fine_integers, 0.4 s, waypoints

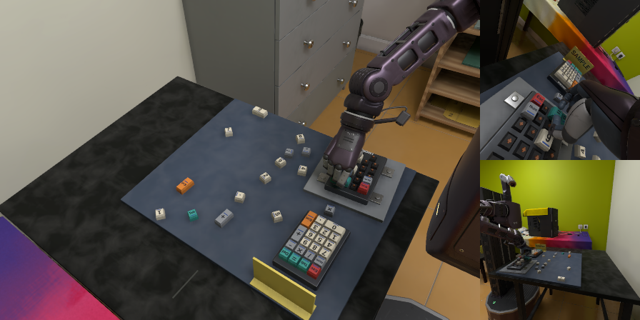R 287 -167 56, 0 0 -100, -3 100 0, 6, tips 15 24 90, 15 49 91, 6 37 58, -8 35 52, -18 34 47. Base. Camera 152 353 665, 43 -54 -72, -82 -56 -6
28712,-16692,5584,-479,31412,-16,640,1492,2405,9048,1549,4903,9139,573,3707,5826,-807,3468,5189,-1827,3383,4700,0,0,0

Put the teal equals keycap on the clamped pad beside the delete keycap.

28712,-16692,5384,-477,31408,-19,745,1505,2243,8989,1527,5013,9092,573,3710,5841,-889,3459,5166,-1812,3384,4716,-28,-4,-1
